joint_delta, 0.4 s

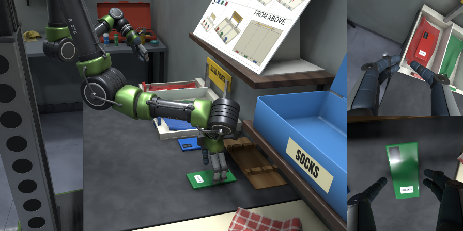R joints 38 10 83 36 -110 61, 455 -432 40, 8 -2 -100, -5 -100 2, 78, tips 0 -48 146, 12 47 146, -12 47 147. L joints 38 -11 120 58 -101 71, 444 329 164, 49 -5 -87, 20 -96 17, 21, tips 0 20 145, 12 -18 146, -12 -18 146. Torso joints 666. Base. Camera 72 -1087 625, 31 82 -47, 94 -34 3

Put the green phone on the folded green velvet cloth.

R493515462491509502501t500500500i500500500m500499500 L500500500500500500501t500500500i500500500m500500500 B500500500
